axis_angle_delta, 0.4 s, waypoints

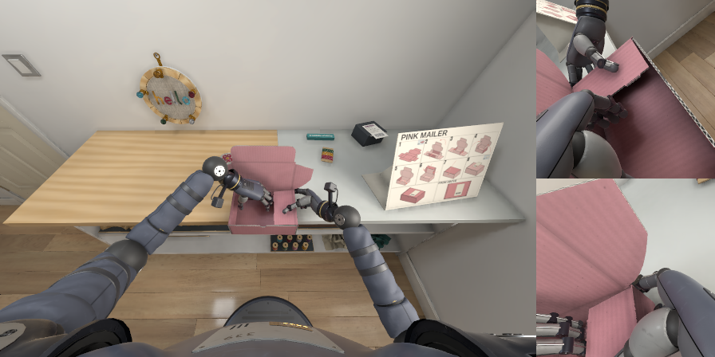R 500 -74 61, 13 90 -41, 92 -26 -30, 96, tips 14 -18 119, 23 103 125, 6 105 125, -10 40 66, -21 39 59. L 473 52 52, 0 0 -100, 0 100 0, 83, tips 15 2 124, 21 -96 126, 4 -96 126, -12 -97 121, -28 -97 106. Base. Head 0 50. Camera 128 1 631, 64 0 -77, 0 -100 0

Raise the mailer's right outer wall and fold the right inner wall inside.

right position: 0.0 -0.2 -0.4; rotation: -0.56 0.56 0.61 0.2; gripper: 9.2; thumb: -0.4 0.2 0.1; index: -0.1 -0.1 0.0; middle: 0.0 0.0 0.0; ring: 0.0 0.0 0.0; little: 0.0 0.0 0.0
left position: 0.5 -2.5 4.5; rotation: -0.88 -0.05 0.48 8.9; gripper: 8.4; thumb: 0.0 0.1 0.0; index: 0.0 -0.1 0.0; middle: 0.0 0.0 0.0; ring: 0.0 0.0 0.0; little: 0.0 -0.1 0.0
base: 0.0 0.0 0.0
head: 0.1 0.0
